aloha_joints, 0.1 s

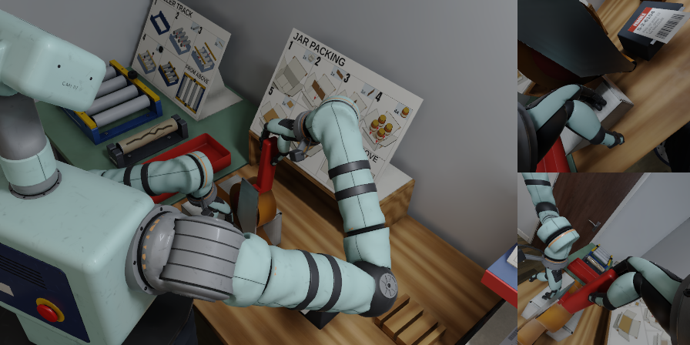R joints 33 48 -9 116 119 -98 15, 409 -170 361, -1 25 -97, 41 88 22, 16, tips 17 24 105, 17 53 106, 4 53 106. L joints 38 6 -54 98 65 -121 87, 337 -61 138, -32 14 -94, -85 39 35, 56, tips 13 -5 105, 18 -74 105, 4 -73 105. Torso joints 396. Base. Camera -361 -507 1084, 67 31 -68, 43 -90 0
[0.662, 0.102, -0.950, 1.706, 1.132, -2.108, 1.512, 0.69, 0.013, -0.005, 0.105, 0.018, -0.074, 0.105, 0.004, -0.073, 0.105, 0.573, 0.832, -0.152, 2.020, 2.074, -1.705, 0.257, 0.20, 0.017, 0.024, 0.105, 0.017, 0.053, 0.106, 0.004, 0.053, 0.106, 0.396, 0.000, 0.000, 0.000]

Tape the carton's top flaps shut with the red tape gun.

[0.660, 0.101, -0.952, 1.698, 1.136, -2.110, 1.513, 0.72, 0.013, -0.004, 0.105, 0.017, -0.077, 0.104, 0.004, -0.074, 0.106, 0.585, 0.836, -0.161, 2.020, 2.070, -1.704, 0.272, 0.02, 0.018, 0.055, 0.091, 0.017, 0.037, 0.101, 0.004, 0.046, 0.103, 0.396, 0.000, 0.000, 0.000]
